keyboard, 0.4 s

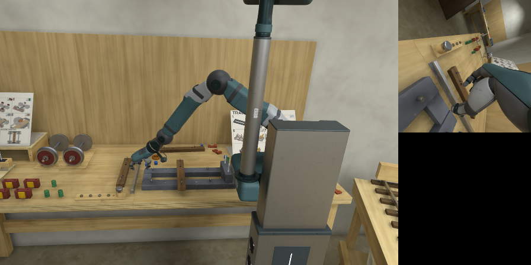R -263 691 1241, -9 91 41, -98 -1 -19, 33, tips 15 13 124, 15 80 125, 6 43 74. Base. Camera 781, 1 37 93, 100 -4 0

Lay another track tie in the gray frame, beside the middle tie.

> a47 f12 w40 k1 e3 x1
